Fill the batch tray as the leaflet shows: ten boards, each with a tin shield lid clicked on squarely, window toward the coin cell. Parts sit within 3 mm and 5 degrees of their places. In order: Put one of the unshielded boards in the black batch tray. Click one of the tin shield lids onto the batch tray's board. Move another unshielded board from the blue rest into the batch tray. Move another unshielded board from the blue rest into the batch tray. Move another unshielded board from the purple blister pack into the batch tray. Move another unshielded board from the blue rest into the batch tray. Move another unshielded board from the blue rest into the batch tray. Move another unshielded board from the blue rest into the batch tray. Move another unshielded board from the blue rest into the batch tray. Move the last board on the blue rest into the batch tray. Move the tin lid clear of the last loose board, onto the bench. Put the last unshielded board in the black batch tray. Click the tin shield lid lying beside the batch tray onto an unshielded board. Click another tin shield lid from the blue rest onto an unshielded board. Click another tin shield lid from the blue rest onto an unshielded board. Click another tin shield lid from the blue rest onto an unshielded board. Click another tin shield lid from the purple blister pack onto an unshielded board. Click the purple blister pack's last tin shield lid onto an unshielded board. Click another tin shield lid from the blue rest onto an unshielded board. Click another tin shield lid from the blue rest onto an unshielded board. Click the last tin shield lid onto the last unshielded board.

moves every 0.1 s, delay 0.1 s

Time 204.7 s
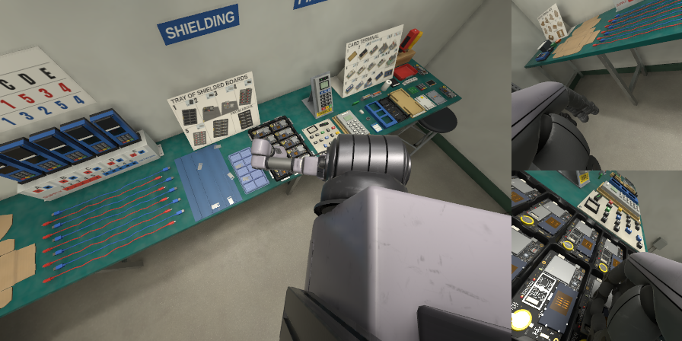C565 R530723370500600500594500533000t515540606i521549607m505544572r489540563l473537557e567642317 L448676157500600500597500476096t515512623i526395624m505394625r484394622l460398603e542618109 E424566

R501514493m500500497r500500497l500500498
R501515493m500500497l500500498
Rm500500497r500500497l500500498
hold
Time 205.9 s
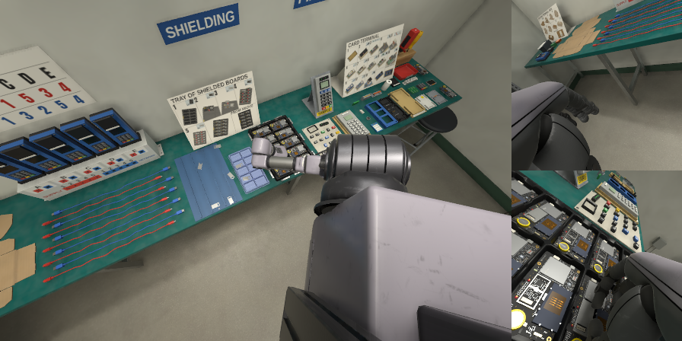C566 R531719368500600500594500533004t516533609i522560610m505543574r489540566l473537560e571640319 L448675157500600500597500476096t515512623i526395624m505394625r484394622l460398603e542617109 E424566

hold
hold
hold
R497493499500498500500
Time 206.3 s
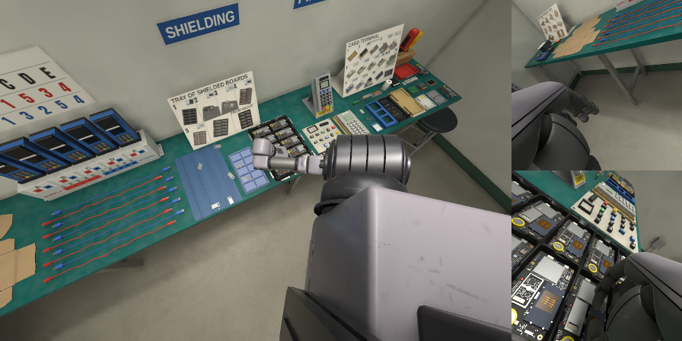C566 R531719367500600499594500533004t516533608i522560610m505544574r489540566l473537560e572640318 L448675157500600500597500476096t515512623i526395624m505394625r484394622l460398603e542617109 E424566

R492486497500494500500t500499500i500501500
R481486494500484500500t500495500i501505500
R471492490500474500500t500492500i501508500
R463496486500468500500t500490500i501510500
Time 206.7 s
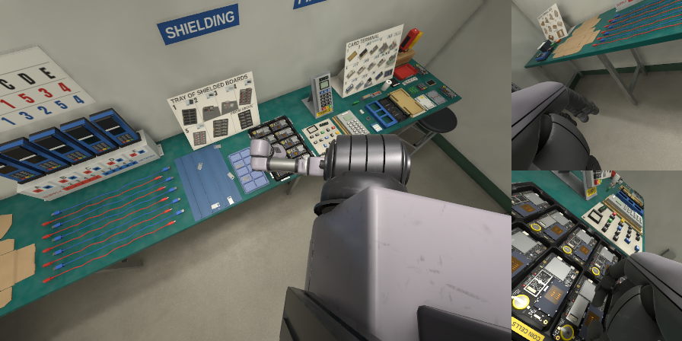C565 R524714365500600499585501553011t516528608i523565610m505544574r489540566l473537560e572642315 L448675157500600500597500477096t515512623i526395624m505394625r484394622l460398603e542618109 E424566

R462498486501467500500t500489501i501511500
R461499487501467501500
R462499487501467501500t500496500
R463500487500467500500i500501500
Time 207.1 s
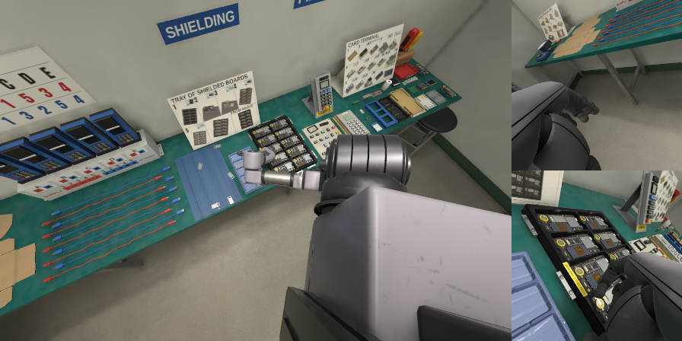C566 R508713359500600500550500587026t515518609i524576610m505544574r489540566l473538560e568647303 L448675157500600500597500476096t515512623i526395624m505394625r484394622l460398603e542618109 E424566

R462500487500466500500
R461501487500466501500
R461501487500466501500
R461502487500466501500
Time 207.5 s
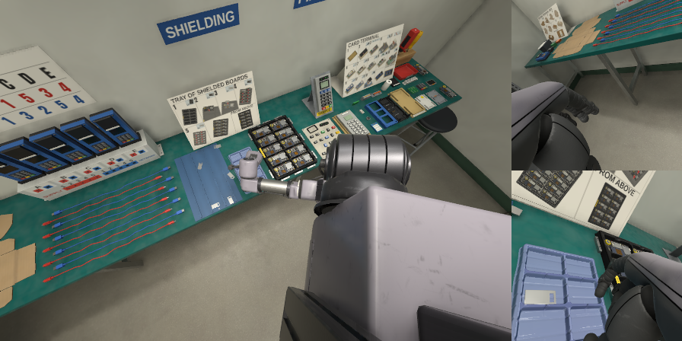C566 R491713353501600500502500600027t515518609i524576610m505544574r489540566l473538560e565649297 L448675157500600500597500476096t515512623i526395624m505394625r484394622l460398603e542618109 E424566

R463502487500466501500
R463503487500467501500
R464504488500469502500
R471506490500475502500
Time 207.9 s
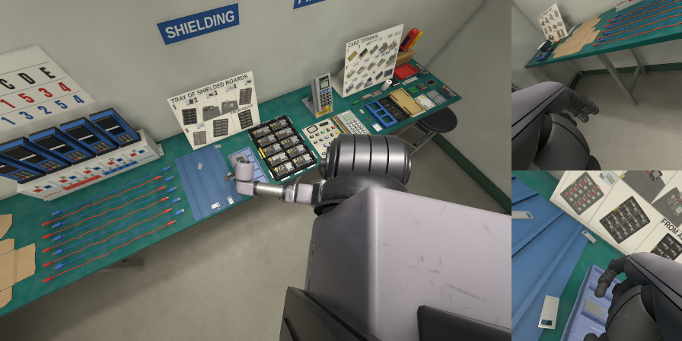C566 R476714348501600500456500590027t515518609i524576610m505544574r489540566l473538560e561650294 L448675157500600500597500476096t515512623i526395624m505394625r484394622l460398603e542618109 E424566

R481506494500483501500
R491504497499491501500
hold
R500501500500500500500
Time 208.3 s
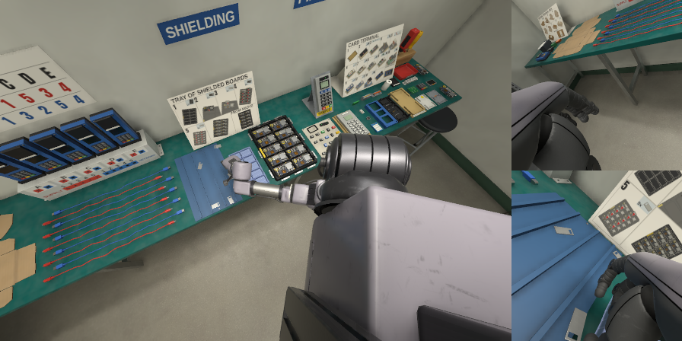C566 R471716346500600500441500581027t515518609i524576610m505544574r489540566l473538560e559650295 L448675157500600500597500476096t515512623i526395624m505394625r484394622l460398603e542617109 E424566

R500500500
hold
R500501500
R500506499
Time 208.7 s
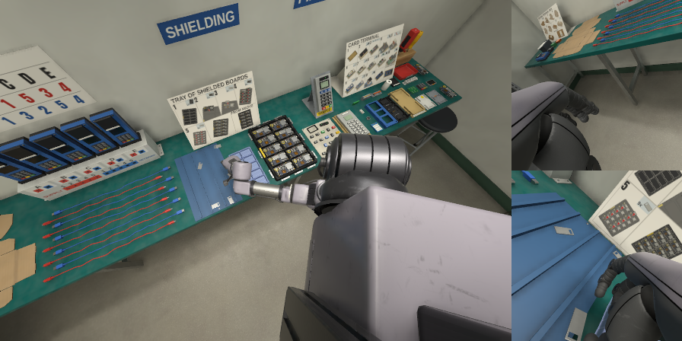C566 R471716346500600500442500581027t515518609i524576610m505544574r489540566l473538560e558650294 L448675157500600500597500476096t515512623i526395624m505394625r484394622l460398603e542617109 E424566

R500511497
R500515496500499500500
R500517497
R500514498
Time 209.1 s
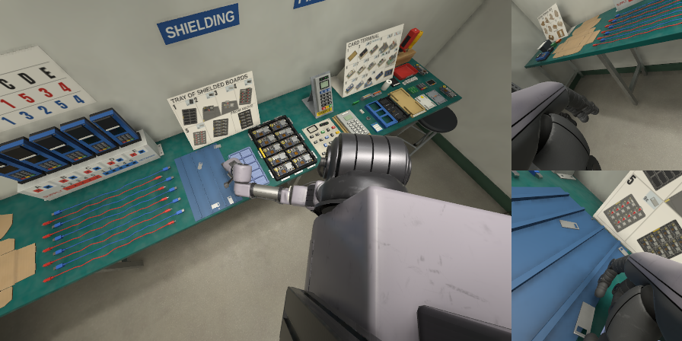C566 R471722345500600500441500581027t515518609i524576610m505544574r489540566l473538560e557651293 L448675157500600500597500476096t515512623i526395624m505394625r484394622l460398603e542617109 E424566

R500509499
hold
hold
R500501500t500503500i500498500
Rt500507500i500495500
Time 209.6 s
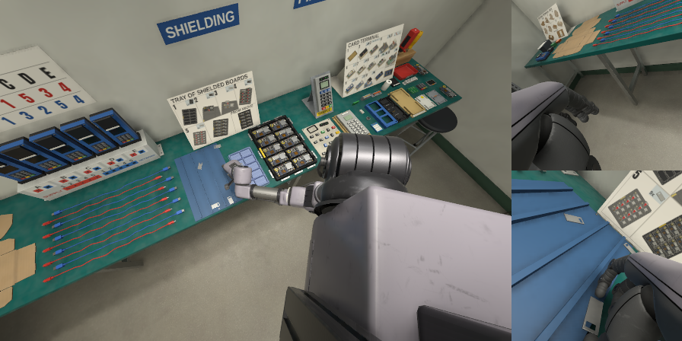C566 R470724344500600500441500581027t515518608i524575609m505544574r489540566l473537560e556651293 L448675157500600500597500476096t515512623i526395624m505394625r484394622l460398603e542618109 E424566

hold
Rt500504500i500495500
Ri500495500
Rt500499500i500498500m500500499r500500499
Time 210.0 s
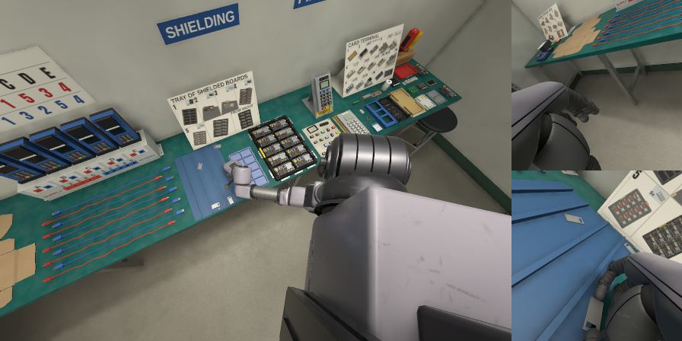C566 R470724345500600500441500581019t515522609i523571610m505544574r489540566l473538560e556651293 L448675157500600500597500476096t515512623i526395624m505394625r484394622l460398603e542617109 E424566

Rt501501499i500497499m500500497r500500497l500500498
hold
R501500500t501504499i500496499m500500497r500500497l500500497
R500496500m500500497r500500497
R500491500t500505499m500500497l500500498
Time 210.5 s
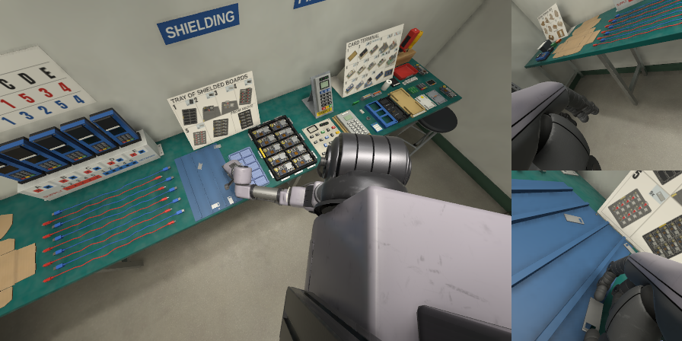C566 R471724345500600500441500581020t516522608i523570609m505544571r489540563l473538557e556651293 L448675157500600500597500476096t515512623i526395624m505394625r484394622l460398603e542617109 E424566

R500485500i500495499m500500497r500500497l500500498
R500483500m500500497l500500498
R500489500
Rm500500497r500501498l500501498
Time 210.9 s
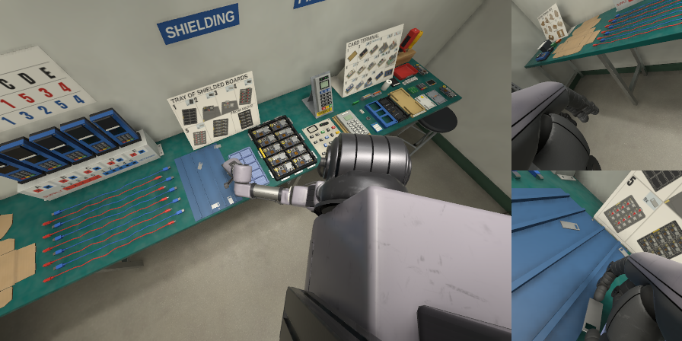C566 R470718345500600500441500581019t515522608i523570610m505544567r489540559l473538555e558651293 L448675157500600500597500476096t515512623i526395624m505394625r484394622l460398603e542617109 E424566

hold
hold
hold
R504498502500503500500i500495498m500501500r500501499l500501499
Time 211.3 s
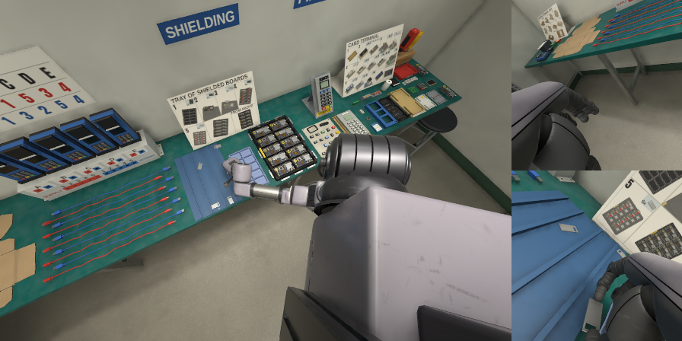C566 R471718345500600500441500581019t515522609i523570610m505544564r488541558l473538553e558651293 L448675157500600500597500476096t515512623i526395624m505394625r484394622l460398603e542617109 E424566

R511496505500507500500
R519496509500512500500
R525496511500516500500
R528497512501518500500
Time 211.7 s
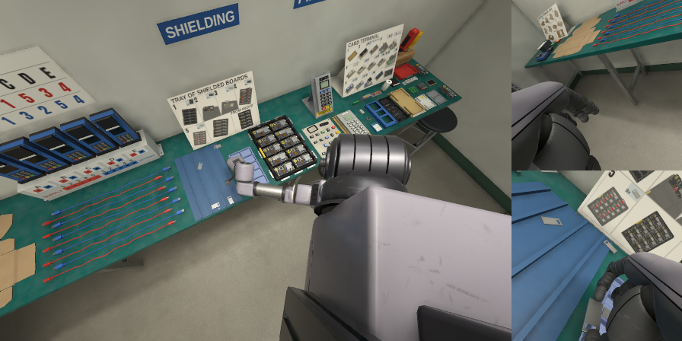C566 R478716348500600500455500589020t515522609i523570610m505545564r488542557l472539552e563650295 L448675157500600500597500476096t515512623i526395624m505394625r484394622l460398603e542617109 E424566

R529498513501518500500
R529499513501518501500
R529499513500519501500
R529499512500518500500
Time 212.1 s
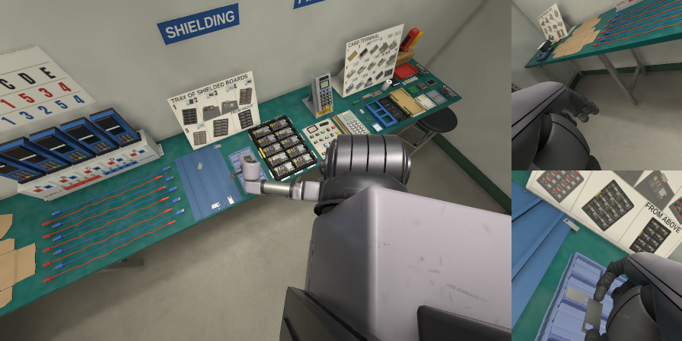C566 R491716353499600501481499598020t515522609i523570610m505545564r488542557l472539552e569648298 L448675157500600500597500476096t515512623i526395624m505394625r484394622l460398603e542617109 E424566

R528499513501518500500
R529500513501518500500
R529500513500519500500
R528500512500518500500
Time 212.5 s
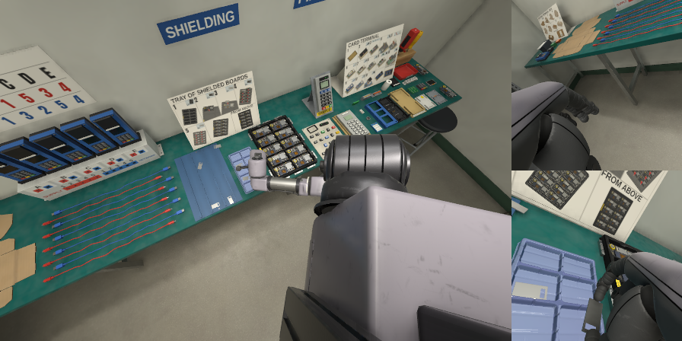C566 R503715359498600502509498600020t515522609i523570610m505545564r488542557l472539552e574645302 L448675157500600500597500476096t515512623i526395624m505394625r484394622l460398603e542617109 E424566

R528500512501518500500
R529500512501518500500
R530500513500519500500
R529500513500518500500
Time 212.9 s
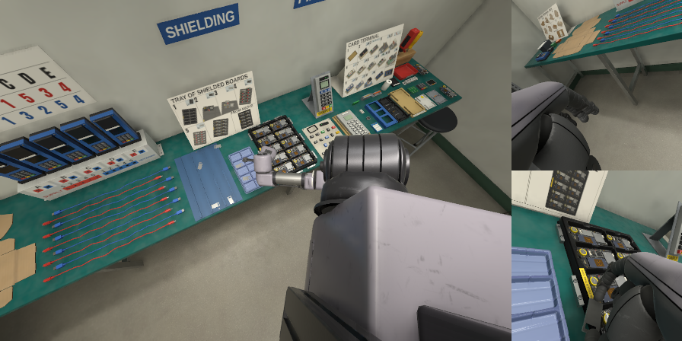C566 R515715365498600503536498593020t515522609i523570610m505545564r488542557l472539552e579642307 L448675157500600500597500476096t515512623i526395624m505394625r484394622l460398603e542617109 E424566

R529501513500518500500
R529501513500518500500
R529501513500519501500
R529501513501519501500
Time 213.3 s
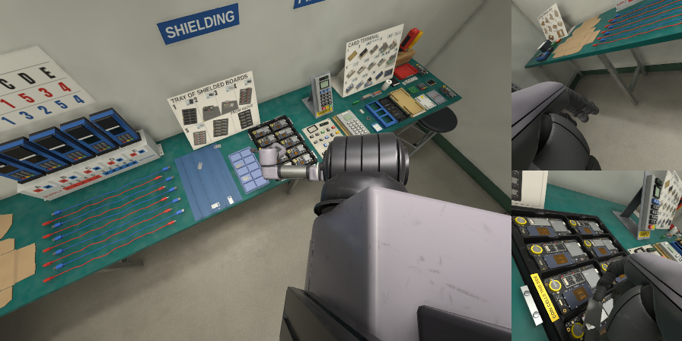C566 R528716370497600504560499580020t515522609i523570610m505545564r488542557l472539552e582637315 L448675157500600500597500476096t515512623i526395624m505394625r484394622l460398603e542617109 E424566

R529501512500518500500
R529502513500518500500
R529502513500518501500
R528502513500518501500
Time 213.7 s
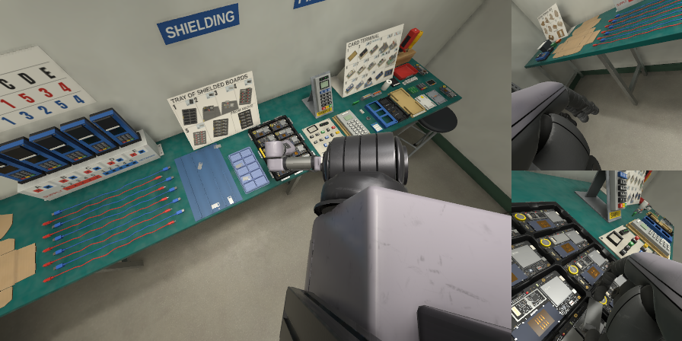C566 R540717376497600505579499561020t515522609i523570610m505545564r488542557l472539552e585632322 L448675157500600500597500476096t515512623i526395624m505394625r484394622l460398603e542617109 E424566

R529502512500518501500
R528503512500518501500
R526504512500517500500
R521505509500513500500
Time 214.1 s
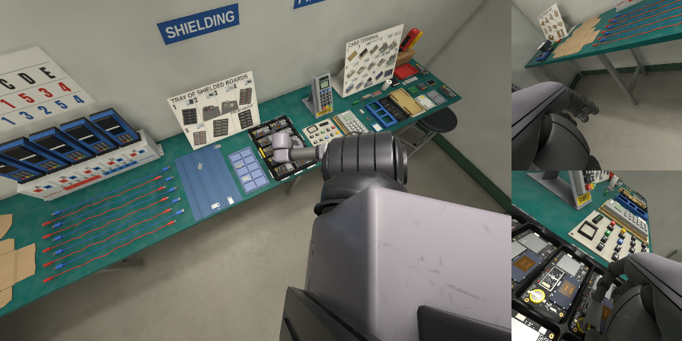C566 R553718381497600506593500537020t515522609i523570610m505545564r488542557l472539552e587626329 L448675157500600500597500476096t515512623i526395624m505394625r484394622l460398603e542617109 E424566

R514505506500509500500
R507504503
R501501501
R500500500500500500500
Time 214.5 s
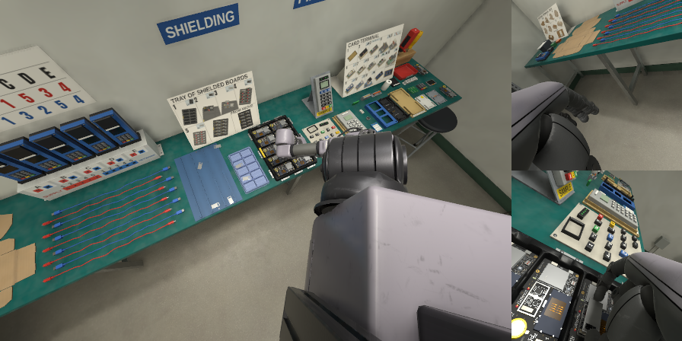C566 R556720383498600506595500530020t515522609i523570610m505545564r488542557l472539552e586625330 L448675157500600500597500476096t515512623i526395624m505394625r484394622l460398603e542617109 E424566

hold
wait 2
R499504500499500500500
R499507500
R499507500
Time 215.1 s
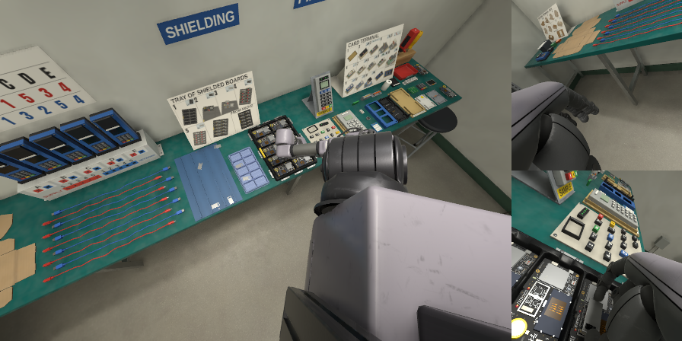C566 R556721383498600506595501530020t515522609i523570610m505545564r488542557l472539552e585627330 L448675157500600500597500476096t515512623i526395624m505394625r484394622l460398603e542618109 E424566

R500506500t501503500i500496498
Rt500501500i500499499
Rt500499500i500501500
hold
